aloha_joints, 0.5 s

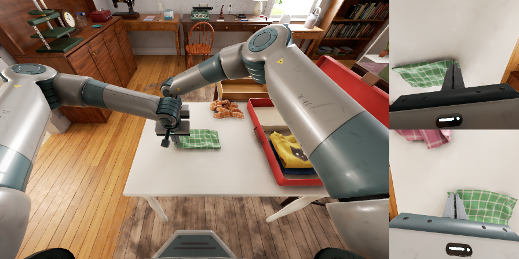R joints 102 -5 -128 75 -66 57 69, 626 87 14, 0 0 -100, 0 -100 0, 4. L joints 91 27 -107 120 67 -76 97, 548 82 34, 26 0 -97, 0 100 0, 2. Torso joints 643. Base. Head 0 48. Camera 134 1 587, 67 0 -75, 0 -100 0
[1.594, 0.475, -1.874, 2.096, 1.165, -1.331, 1.699, 0.01, 1.779, -0.092, -2.231, 1.314, -1.143, 0.992, 1.211, 0.03, 0.643, 0.000, 0.000, 0.000, -0.001, 0.838]

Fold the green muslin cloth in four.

[1.609, 0.453, -1.861, 2.070, 1.226, -1.351, 1.687, 0.00, 1.783, -0.066, -2.205, 1.303, -1.111, 1.024, 1.164, 0.00, 0.643, 0.000, 0.000, 0.000, -0.001, 0.838]
